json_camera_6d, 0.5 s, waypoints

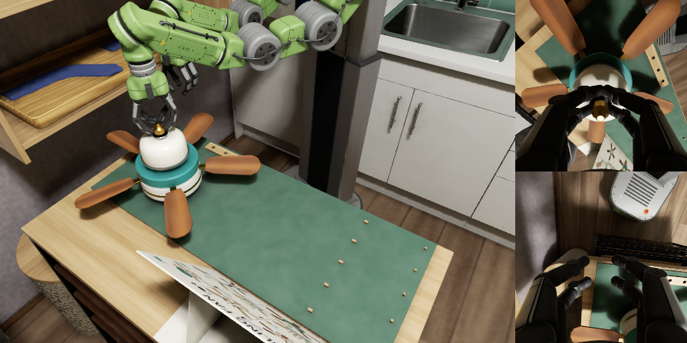R -250 -277 1237, 3 72 69, 89 29 -35, 31, tips 18 -24 146, 18 23 146, -18 23 146, -18 -23 146. L -254 -121 961, 3 72 69, 94 -26 23, 0, tips 18 8 142, 18 -3 141, -18 -19 146, -18 18 146. Base. Camera 786, -3 -72 -69
{"right": {"position": [-0.250, -0.277, 1.237], "rotation": [0.453, -0.629, 0.632, 0.891, 0.293, -0.347], "gripper": 0.031, "thumb": [0.018, -0.024, 0.146], "index": [0.018, 0.023, 0.146], "middle": [-0.018, 0.023, 0.146], "ring": [-0.018, -0.023, 0.146]}, "left": {"position": [-0.254, -0.121, 0.961], "rotation": [-0.341, -0.643, 0.686, 0.939, -0.257, 0.227], "gripper": 0.000, "thumb": [0.018, 0.008, 0.142], "index": [0.018, -0.003, 0.141], "middle": [-0.018, -0.019, 0.146], "ring": [-0.018, 0.018, 0.146]}, "base": [0.000, 0.000, 0.000]}

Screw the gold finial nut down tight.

{"right": {"position": [-0.250, -0.277, 1.237], "rotation": [0.453, -0.628, 0.632, 0.891, 0.294, -0.347], "gripper": 0.031, "thumb": [0.018, -0.024, 0.146], "index": [0.018, 0.023, 0.146], "middle": [-0.018, 0.023, 0.146], "ring": [-0.018, -0.023, 0.146]}, "left": {"position": [-0.235, -0.119, 0.957], "rotation": [0.740, -0.482, 0.470, 0.672, 0.499, -0.547], "gripper": 0.011, "thumb": [0.018, 0.018, 0.145], "index": [0.018, -0.015, 0.145], "middle": [-0.018, -0.014, 0.145], "ring": [-0.018, 0.013, 0.145]}, "base": [0.000, 0.000, 0.000]}
